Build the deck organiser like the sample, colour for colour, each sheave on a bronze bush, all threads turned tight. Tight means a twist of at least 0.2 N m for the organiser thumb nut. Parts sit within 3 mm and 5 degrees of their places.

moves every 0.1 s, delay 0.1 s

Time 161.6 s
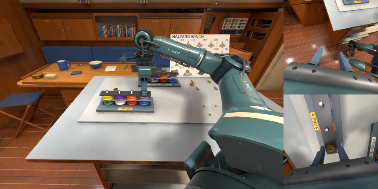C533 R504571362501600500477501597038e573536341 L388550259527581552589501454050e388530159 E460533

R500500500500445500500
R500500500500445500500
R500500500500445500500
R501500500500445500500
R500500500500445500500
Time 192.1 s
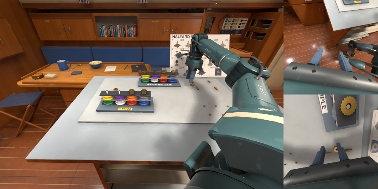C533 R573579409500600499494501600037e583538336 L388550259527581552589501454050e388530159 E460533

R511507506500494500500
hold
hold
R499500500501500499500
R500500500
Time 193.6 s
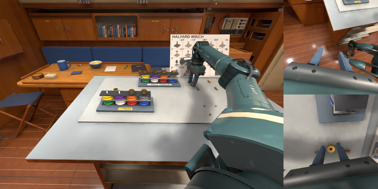C533 R579588412501600499483501599037e580540338 L388550259527581552589501454050e388530159 E460533

hold
R499500500500500500463
hold
hold
hold
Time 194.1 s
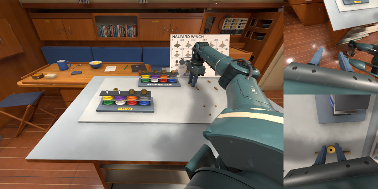C533 R579589412500600499483501599026e580540338 L388550259527581552589501454050e388530159 E460533

hold
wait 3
R491488496500498500500
R480477491500496500500
R467477484500494500500
R457484479500492500500e513497491
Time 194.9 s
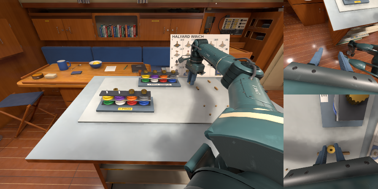C533 R574584410501600500480500598025e582539337 L388550259527581552589501454050e388530159 E460533

R452487476500491500500e509496495
R451488475499491501500
R451489476499492501500
R451489477499491500500
R450489477500491500500
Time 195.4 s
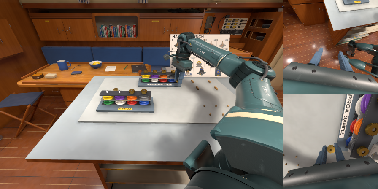C533 R547576397501600500464500593025e585538335 L388550259527581552589501454050e388530159 E460533

R450489476500491501500
R451489476499491501500
R452488477499491500500
R452489477500491500500e479491510
R451489477500492500500
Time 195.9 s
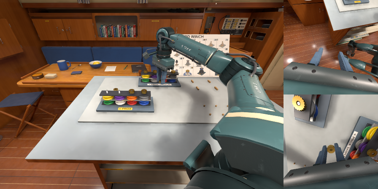C533 R523570385501600499450501586025e578536338 L388550259527581552589501454050e388530159 E460533

R452488477500492500500
R451488477500491501500
R451488477500491501500
R451489476500491500500
R452491476499491500500e465486505
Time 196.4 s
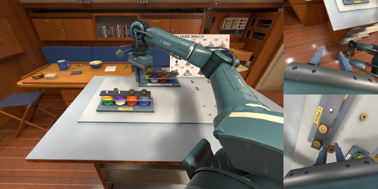C533 R497564372500600500436500577025e563532344 L388550259527581552589501454050e388530159 E460533

R454494478499492500500e466483502
R465504484500494500500e476492501
R478513490500496501500
R490511496500498501500
R497504499
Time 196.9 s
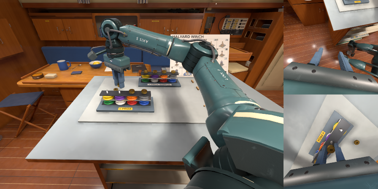C533 R477564362501600499427501568025e547527345 L388550259527581552589501454050e388530159 E460533

hold
hold
R500503500
R500507499
R500509500
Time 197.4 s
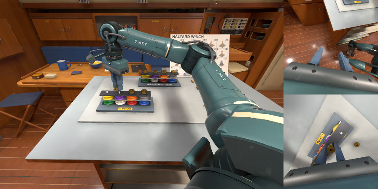C533 R476567361500600500427500568025e547529345 L388550259527581552589501454050e388530159 E460533

R500508500
R500506500
R500504500
R500503500
R500503500
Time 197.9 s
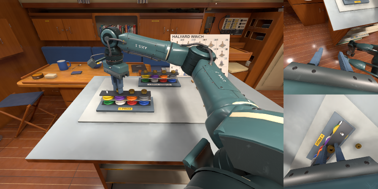C533 R476570361500600500427500568025e548530346 L388550259527581552589501454050e388530159 E460533

hold
hold
R500502500500500500512
hold
hold
hold
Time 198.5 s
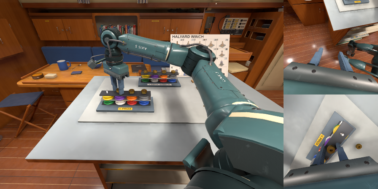C533 R476570361500600500427501568037e548530346 L388550259527581552589501454050e388530159 E460533

hold
R502499501
R503498503
R502498503500498500500
R501499501500500500463
R500500500500519500500
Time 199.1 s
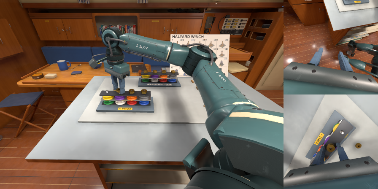C533 R477570362500600500426500567033e548530346 L388550259527581552589501454050e388530159 E460533

R500500500500541500500
R500500500500552500500
R500500500500555500500
R501500500499554500500e501495499
R501500500499554500500
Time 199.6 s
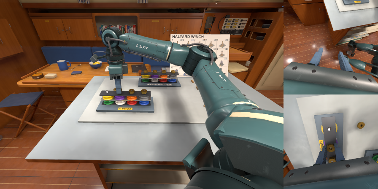C533 R476570362500600500506500600024e548529345 L388550259527581552589501454050e388530159 E460533

R501500500499554500500
R501500499499554499500
R500500499499554499500
R500500499499555500500
R500500499500555500500e501495499
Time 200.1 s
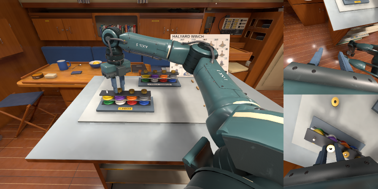C533 R476570362500600500588500548024e548528345 L388550259527581552589501454050e388530159 E460533

R500500499500554500500
R500500499500554500500
R500500499499554500500
R500500499499553500500
R500500499499554500500
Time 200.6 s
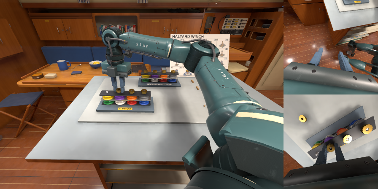C533 R477570362500600500587500451024e549526345 L388550259527581552589501454050e388530159 E460533

R500500499500554500500e500495499
R500500499500551500500
R500500499499532500500
R500500499499512500500
hold
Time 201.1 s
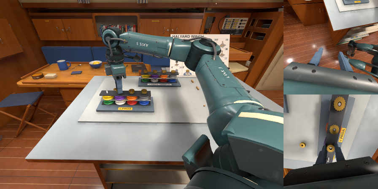C533 R477570362500600500536500407024e549525344 L388550259527581552589501454050e388530159 E460533

hold
R500500499500499500514
hold
hold
hold
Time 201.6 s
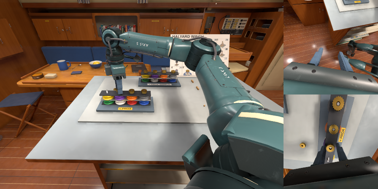C533 R477570362500600500536500407038e549525345 L388550259527581552589501454050e388530159 E460533

R500501500
R501502497
R504503495
R510502498
R514501501
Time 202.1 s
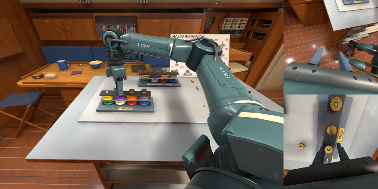C533 R478571361500600500537500407039e550525345 L388550259527581552589501454050e388530159 E460533

R516501496
R514500488
R508500482499500499500
R500500481
R492500485
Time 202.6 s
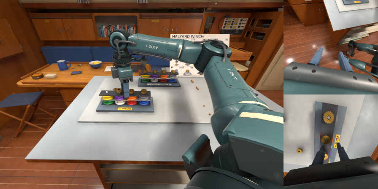C533 R484571356501600500535500406038e557526344 L388550259527581552589501454050e388530159 E460533

R484500487
R479500492
R479500497
R483500505
R486500513
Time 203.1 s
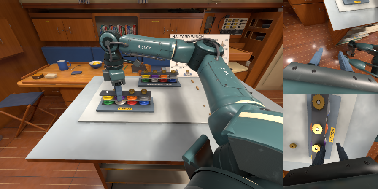C533 R476571352501600499536498407037e550525345 L388550259527581552589501454050e388530160 E460533

R492499519
R499499519
R509499517
R517499514e512499499
R521499508e516498498
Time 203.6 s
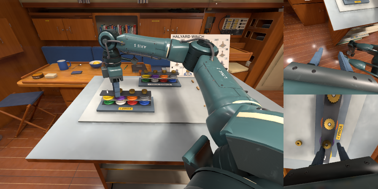C533 R476571360500600499536499407039e549526344 L388550259527581552589501454050e389530159 E460533

R519499503
R516500496
R514500489
R508500482
R500499480
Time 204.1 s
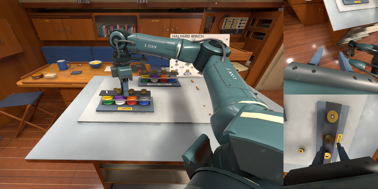C533 R483571359500600500536500407039e556526344 L388550259527581552589501454050e388530159 E460533

R492499484
R484499488
R479499492
R479499497
R483499505
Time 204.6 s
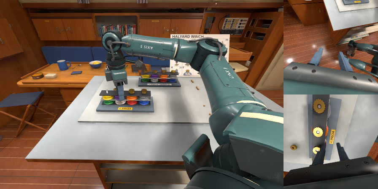C533 R479571352502600499536499407037e553525344 L388550259527581552589501454050e388530160 E460533

R486499513
R492499519
R499499520
R508499517
R515499514
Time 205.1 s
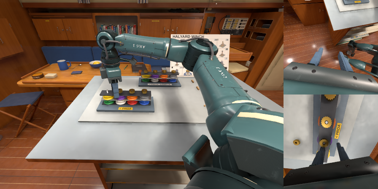C533 R474571359500600499537499407039e548525345 L388550259527581552589501454050e389530159 E460533

R512499510
R504499508
hold
R499500502
hold
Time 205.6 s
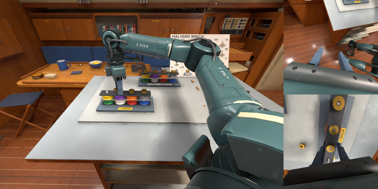C533 R477571362501600499536499407038e549525345 L388550259527581552589501454050e388530159 E460533

hold
R500500500500478500500
R500500500500456500500
R500500500500447500500e500500500
R500500500500446500500
R499499500500446500500
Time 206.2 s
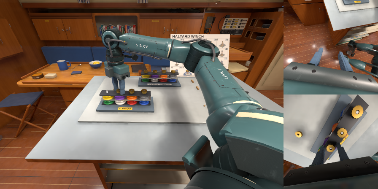C533 R477571362501600499584499445038e549526345 L388550259527581552589501454050e388530159 E460533

R500500500500447500500
R500500500500446500500
R500500500500446500500
R500500500500446500500e501500500
R500500500500446500500
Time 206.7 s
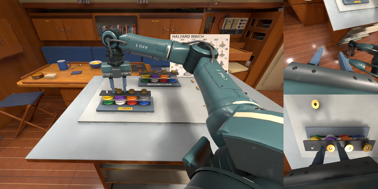C533 R476571362501600500595499531038e548528345 L388550259527581552589501454050e388530159 E460533

R500500500500447501500
R500500500500447500500
R500500500500446500500
R500500500500446500500
R500500500500447500500
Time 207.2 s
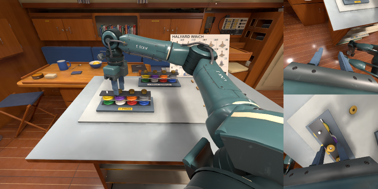C533 R476571362501600500525500597038e548529345 L388550259527581552589501454050e388530159 E460533

R500500500500447500500e500500500
R500500500500447500500
R500500500500446500500
R500501500500446500500
R500500500500447500500
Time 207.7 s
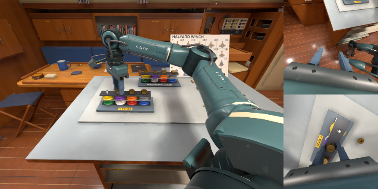C533 R476571362501600500426501567038e548531346 L388550259527581552589501454050e388530159 E460533

R500500500500446500500
R500500500500446500500e499499500
R500500500500447500500
R500499500500447500500
R500500500500446500500
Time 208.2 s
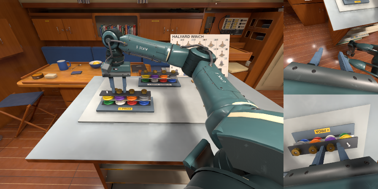C533 R476571362500600500401500483038e548531346 L388550259527581552589501454050e388530159 E460533

R500501500500454500462
R500500500500491500500
R500500500500532500500
R500500500500552500500e502495499
R500500500500555500500
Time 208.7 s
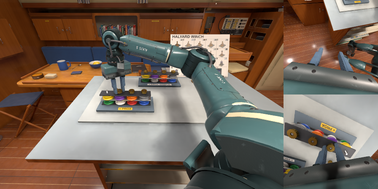C533 R476571362500600500409500460025e548531346 L388550259527581552589501454050e388530159 E460533

R500500500500555500500
R500500500500555500500
R500500500500555500500
R500500500500555500500
R500500500500556500500
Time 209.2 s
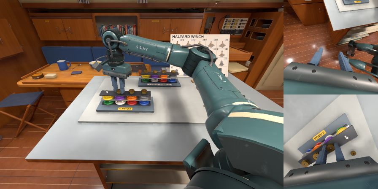C533 R476571362500600500412500548024e548531346 L388550259527581552589501454050e388530159 E460533

R500500500500556500500e501495499
R500500500500556500500
R500500500500555500500
R500500500500555500500
R500500500500555500500
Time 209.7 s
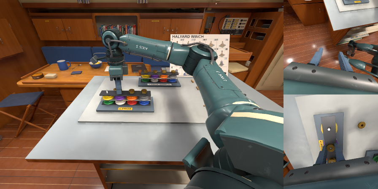C533 R476571362501600500497500600024e548529345 L388550259527581552589501454050e388530159 E460533

R500500500500556500500
R500500500500557500500e501495499
R500500500500556500500
R500500500500556500500
R500500500500557500500
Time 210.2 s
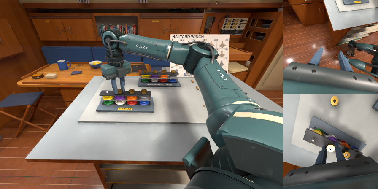C533 R476571362501600500583500556026e548528345 L388550259527581552589501454050e388530159 E460533

R500500500500556500500
R500500500500557500500
R500500500500557500500e501495499
R500500500500556500500
R500500500500553500500
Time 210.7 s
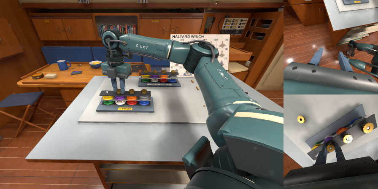C533 R476571362501600500590499457026e549527345 L388550259527581552589501454050e388530159 E460533

R500500500500533500500
R500500500500513500500
hold
hold
R500500500500515500500
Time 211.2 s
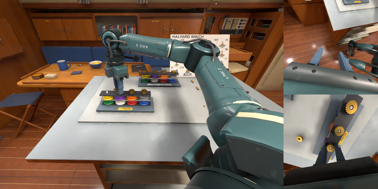C533 R476571362500600500559500419025e549526345 L388550259527581552589501454050e388530159 E460533

R500500500500530500500
R500500500500536500500
R500500500500533500500
R500500500500521500500
R500500500500509500500
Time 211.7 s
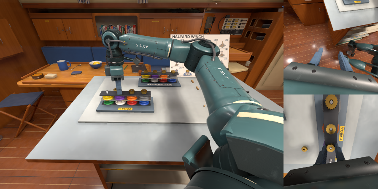C533 R476571362500600500514500401025e549526345 L388550259527581552589501454050e388530159 E460533

hold
hold
R500500500500479500512e501497499
R500500500500458500500
R500500500500450500500
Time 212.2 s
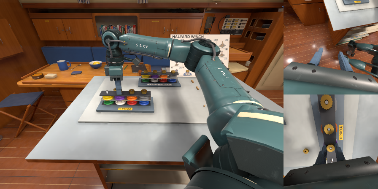C533 R476571362500600500522500402030e549525345 L388550259527581552589501454050e388530159 E460533

R500501500500450500500
R500500500500449500500
R500500500500448500500
R500500500500449500500
R500500500500450500500
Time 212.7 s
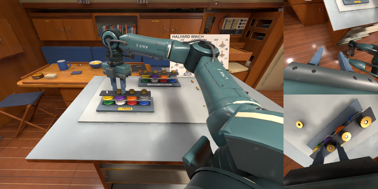C533 R476571362500600500592499461037e549527345 L388550259527581552589501454050e388530159 E460533

R500500500501449500500e500500500
R500500500501449500500
R500500500500449500500
R500500500500449500500
R500500500500449500500
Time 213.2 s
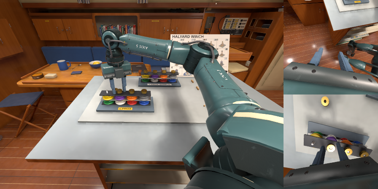C533 R476571362500600500580500560037e548528345 L388550259527581552589501454050e388530159 E460533

R500498501500452500509
R499487503500469500500
R498477507500485501500
R494479515500489502500
R491491522499486502500e487494499
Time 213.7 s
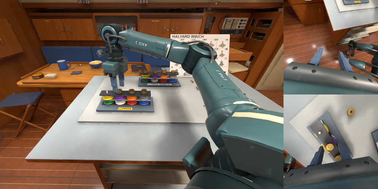C533 R476564365499600500531500595046e546527345 L388550259527581552589501454050e388530160 E460533

R490502526499485503500
R490508527500484504500
R489512528500484504500
R489514527501484503500
R489515527501484504500
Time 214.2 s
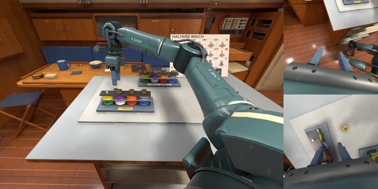C533 R470567379494600497503503600046e537529345 L388550259527581552589501454050e388530159 E460533

R490516527501484504500
R490518527501484504500
R490521524501485503500
R493523518501489502500
R496522511501493502500
